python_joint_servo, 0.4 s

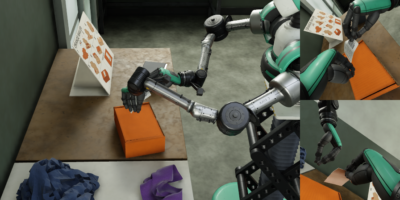R joints 74 28 -101 104 -36 -65 110, 564 59 197, 82 27 -51, 48 16 86, 0, tips 15 39 123, 22 48 125, 4 52 125, -12 45 120, -27 49 110. L joints 64 31 -42 67 82 -83 -48, 591 162 170, -1 0 -100, -32 95 1, 0, tips 15 -42 123, 21 -52 126, 4 -49 124, -13 -51 122, -27 -53 109. Torso joints 330. Base. Camera 446 1351 1011, 7 -83 -56, -100 -9 1
right.servo_j([1.292, 0.488, -1.769, 1.819, -0.633, -1.143, 1.912])
right.gripper.move(0.000)
right.move_thumb(0.015, 0.039, 0.123)
right.move_index(0.022, 0.048, 0.125)
right.move_middle(0.004, 0.052, 0.125)
right.move_ring(-0.012, 0.045, 0.120)
right.move_little(-0.027, 0.049, 0.110)
left.servo_j([1.125, 0.533, -0.739, 1.169, 1.427, -1.449, -0.836])
left.gripper.move(0.000)
left.move_thumb(0.015, -0.042, 0.123)
left.move_index(0.021, -0.052, 0.126)
left.move_middle(0.004, -0.049, 0.124)
left.move_ring(-0.013, -0.051, 0.122)
left.move_little(-0.027, -0.053, 0.109)
torso.move(0.330)
base.move(0.000, 0.000, 0.000)

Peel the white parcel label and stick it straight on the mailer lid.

right.servo_j([1.291, 0.497, -1.768, 1.829, -0.639, -1.145, 1.917])
right.move_thumb(0.021, 0.059, 0.115)
right.move_index(0.020, 0.039, 0.121)
right.move_middle(0.004, 0.048, 0.122)
right.move_ring(-0.012, 0.046, 0.121)
left.servo_j([1.123, 0.536, -0.739, 1.185, 1.426, -1.449, -0.825])
left.move_thumb(0.015, -0.044, 0.123)
left.move_index(0.021, -0.048, 0.124)
left.move_middle(0.005, -0.049, 0.124)
left.move_ring(-0.013, -0.051, 0.121)
left.move_little(-0.027, -0.054, 0.109)
base.move(0.021, 0.020, 0.025)
